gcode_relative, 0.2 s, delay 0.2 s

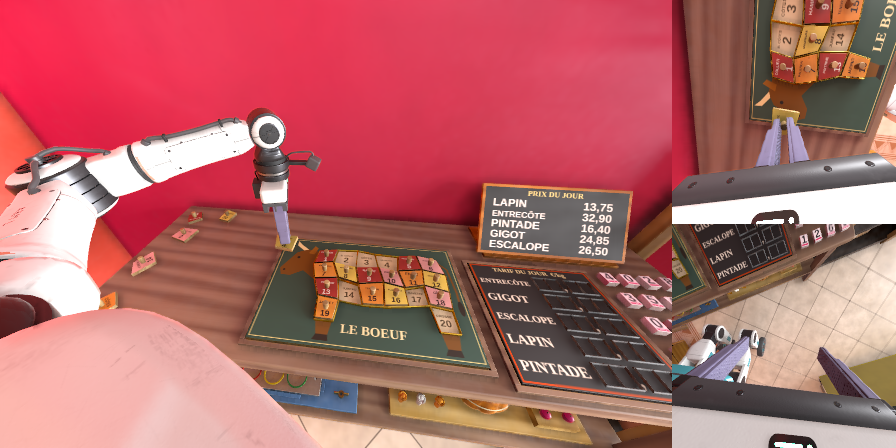R 335 -382 269, 0 0 -100, 0 -100 0, 128. L 412 407 93, -1 0 -100, -71 -70 0, 11. Base. Head 36 38. Camera 140 51 468, 64 46 -62, 59 -81 0

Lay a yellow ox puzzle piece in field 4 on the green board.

T2 G91 G1 X26.2 Y-40.8 Z0.9 A0.1 B0.1 C-0.7 S0.5
